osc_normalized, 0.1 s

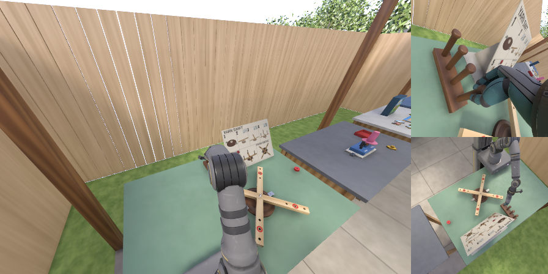R 527 -213 108, 0 1 -100, 51 -86 -1, 11, tips 12 27 104, 18 49 105, 3 51 105. Base. Camera 20 120 727, 75 -36 -55, -44 -90 0

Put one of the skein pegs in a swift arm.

[-0.021, -0.049, 0.048, 0.000, 0.000, 0.000, 1.00, 0.000, 0.000, 0.000, 0.000, 0.000, 0.000, 0.000, 0.000, 0.000, 0.000, 0.000, 0.000]
